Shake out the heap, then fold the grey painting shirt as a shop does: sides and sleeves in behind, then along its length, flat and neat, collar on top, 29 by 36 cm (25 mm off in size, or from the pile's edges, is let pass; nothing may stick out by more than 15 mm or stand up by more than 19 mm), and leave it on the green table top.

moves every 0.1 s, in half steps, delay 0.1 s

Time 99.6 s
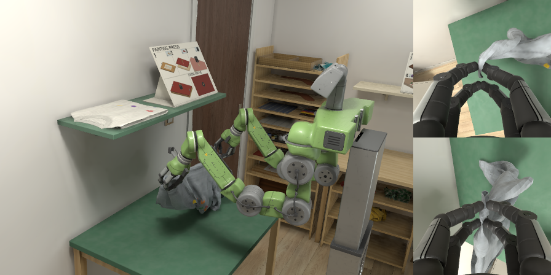C519 R523683718457587525575550457000t518499640i518512642m482508648r482492648e602681679 L466683625457587525573517566001t518504647i518487648m482494647r482503647e548679591

Ri500485493
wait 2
R503496500 L500496497
R503484500e500482500 L500486497e496488502
R503470500e500466500 L501470496e497474500
R503456500e499454502 L501456496e497458500
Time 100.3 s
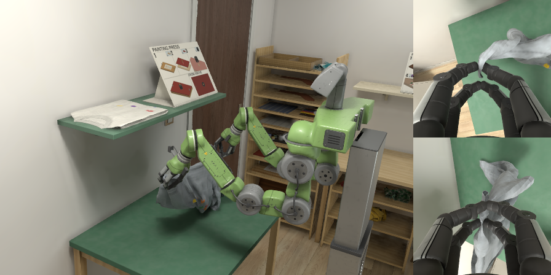C519 R522681718457587525575550457000t518501640i518512642m482508648r482492648e602679679 L465681625457587525573517566001t518504647i518487648m482494647r482503647e548678591

R503446500e497448503 L503448497e497450500
R503440500e495444503 L503442497e496446502
R504444501e496446502 L501444496e496446502
R504450501e497452503 L500450497e497450500
R503456500e499456502 L500456497e497456500
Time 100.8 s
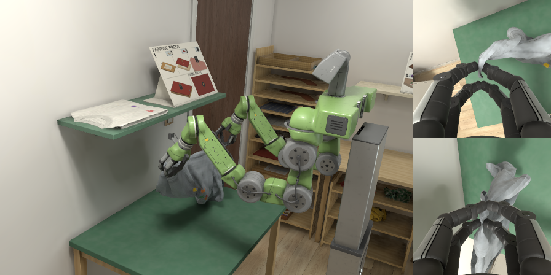C519 R523667718457586525575550457000t518501640i518512642m482508648r482492648e602666680 L466667625457587525573517566001t518504647i518487648m482494647r482503647e548665591

R503458500e499456502 L500458497e497458500
R503458500e499456502 L501456496e497458500
R503462500e499460502 L501462496e500462500
R503476500e502472501 L501476496e501472498
R503490500e502486501 Le500488500
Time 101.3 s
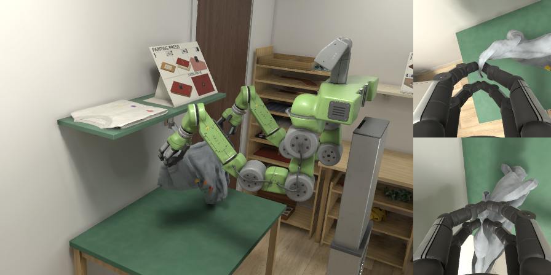C519 R522656718457587525575550457000t518501640i518512642m482508648r482492648e602654680 L466656625457587526573517566001t518504647i518487648m482494647r482503647e548653591

Re500496500
hold
hold
hold
hold
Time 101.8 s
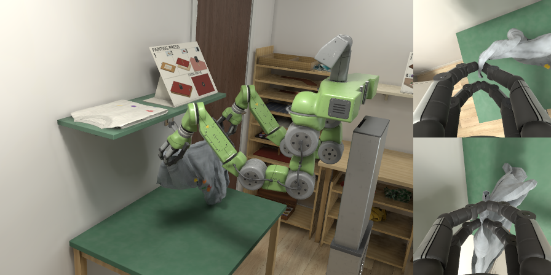C519 R522656718457587525575550457000t518501640i518512642m482508648r482492648e602653679 L465656625457587525573517566001t518504647i518487648m482494647r482503647e548652591

L503498497
B495500500
B484500500
R507498498 B469500500
B455500501
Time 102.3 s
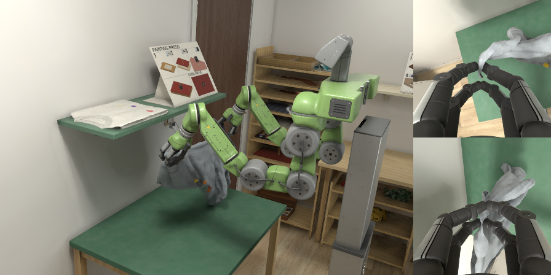C519 R526657717457587525576549457000t518501640i518512642m482508648r482492648e608653676 L469657623457587525573517566001t518504647i518487648m482494647r482503647e554652588

B445500501
B440499501
B438499501
B441500501
R491508508498500499500 B448500501
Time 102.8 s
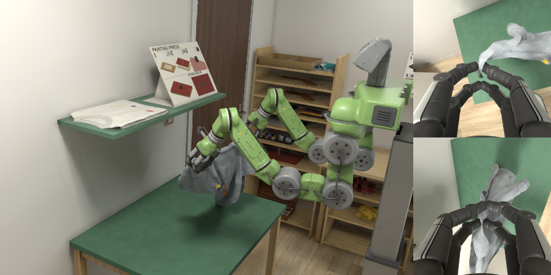C519 R553655700456586525575551458000t518501640i518512642m482508648r482492648e630653664 L497655606456586526572517567001t518504647i518487648m482494647r482503647e576652575

B460500500
B473500500
B487500500
hold
hold
